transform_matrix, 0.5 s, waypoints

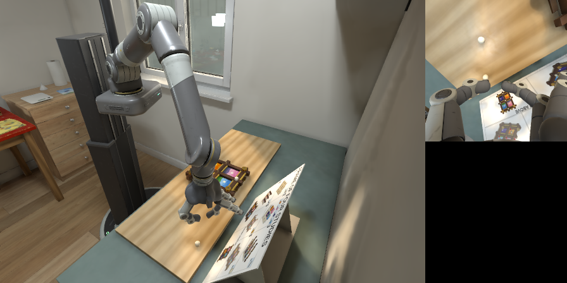R 507 -412 109, 0 0 -100, 85 52 0, 21, tips 0 -23 158, 30 124 157, 0 21 161, -30 125 157. Base. Camera 622 -885 729, -15 83 -54, 98 19 1
matrix: -0.520 0.854 -0.004 0.507 0.854 0.520 0.000 -0.412 0.002 -0.003 -1.000 0.109; gripper: 0.021; thumb: 0.000 -0.023 0.158; index: 0.030 0.124 0.157; middle: 0.000 0.021 0.161; ring: -0.030 0.125 0.157
base: 0.000 0.000 0.000

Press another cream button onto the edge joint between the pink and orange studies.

matrix: -0.736 0.677 0.003 0.491 0.677 0.736 0.000 -0.458 -0.002 0.002 -1.000 0.075; thumb: 0.000 -0.024 0.158; index: 0.030 0.124 0.158; middle: 0.000 0.021 0.160; ring: -0.030 0.124 0.157
